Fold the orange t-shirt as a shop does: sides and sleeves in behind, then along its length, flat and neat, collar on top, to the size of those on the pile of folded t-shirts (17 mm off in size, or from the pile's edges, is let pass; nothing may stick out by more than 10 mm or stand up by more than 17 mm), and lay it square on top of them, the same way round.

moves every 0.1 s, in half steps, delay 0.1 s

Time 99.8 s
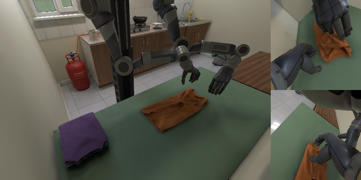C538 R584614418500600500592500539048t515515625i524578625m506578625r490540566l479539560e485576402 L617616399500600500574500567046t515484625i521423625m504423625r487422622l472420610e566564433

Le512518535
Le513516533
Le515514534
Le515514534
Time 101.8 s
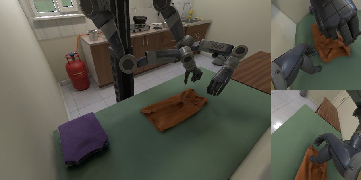C538 R590617423500600500588501548047t515515625i524578625m506578625r490540566l478539560e492572401 L616618399500600500579500562046t515484625i521423625m504423625r487422622l472420610e584569465

R521508519501490499500 L492504501500508500500
R509502511 L492500501500506500500
hold
L497498500
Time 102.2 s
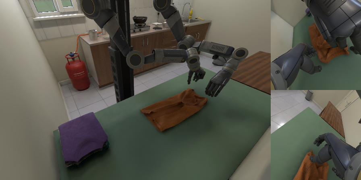C538 R596619427500600500583500555047t515515625i524578625m506578625r490540566l478539560e499567403 L615620399500600500583500556046t515484625i521423625m504423625r487422622l472420610e585569464

R497500500
hold
R497498500500498500500
hold
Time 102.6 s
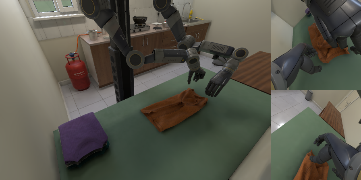C538 R596619427500600500583500555047t515515625i524578625m506578625r490540566l478539560e499567403 L615620399500600500583500555046t515484625i521423625m504423625r487422622l472420610e585569464

hold
L496498499
hold
hold
R496500502
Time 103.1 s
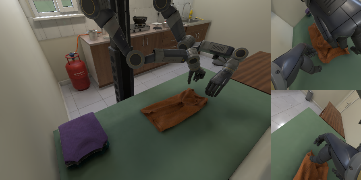C538 R596619427500600500583500556047t515515625i524578625m506578625r490540566l478539560e499567403 L614620399500600500583500555046t515484625i521423625m504423625r487422622l472420610e585569464

R497502503 L496500502
R499506501 L496504502
R500510500 L499508501
R499512499 L497512500
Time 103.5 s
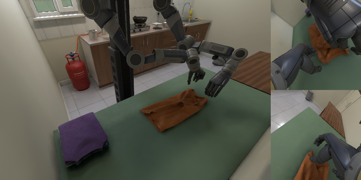C538 R596620427500600500583500556047t515515625i524578625m506578625r490540566l478539560e499567403 L614621399500600500583500555046t515484625i521423625m504423625r487422622l472420610e585569464

R499516499500500497500 L497514500
R499520501 L496518502
R499522501501500499500 L496518502500500497500
R500522500 L496520502
